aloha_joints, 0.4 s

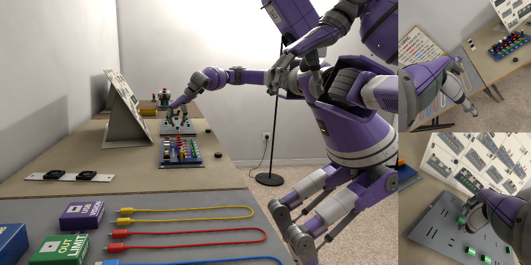R joints 126 58 -93 104 -119 63 -127, 606 -239 40, 0 0 -100, 100 1 0, 25, tips 15 27 125, 23 67 125, 6 67 126, -10 40 66. L joints 148 97 -61 127 100 -100 31, 348 367 259, 0 0 -100, -100 0 0, 96, tips 15 12 123, 21 -106 124, 4 -106 125, -13 -107 122. Torso joints 281. Base. Camera 633 942 317, -10 -96 -26, -99 10 1
[2.581, 1.695, -1.071, 2.221, 1.748, -1.749, 0.547, 1.00, 0.015, 0.012, 0.123, 0.021, -0.106, 0.124, 0.004, -0.106, 0.125, -0.013, -0.107, 0.122, 2.202, 1.009, -1.629, 1.814, -2.083, 1.097, -2.212, 0.26, 0.015, 0.027, 0.125, 0.023, 0.067, 0.125, 0.006, 0.067, 0.126, -0.010, 0.040, 0.066, 0.281, 0.000, 0.000, 0.000]

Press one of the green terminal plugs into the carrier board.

[2.581, 1.695, -1.071, 2.221, 1.748, -1.749, 0.547, 1.00, 0.015, 0.012, 0.123, 0.021, -0.106, 0.124, 0.004, -0.106, 0.125, -0.013, -0.107, 0.122, 2.180, 1.010, -1.632, 1.812, -2.100, 1.075, -2.201, 0.17, 0.015, 0.032, 0.124, 0.023, 0.063, 0.125, 0.006, 0.062, 0.125, -0.010, 0.040, 0.067, 0.281, 0.000, 0.000, 0.000]
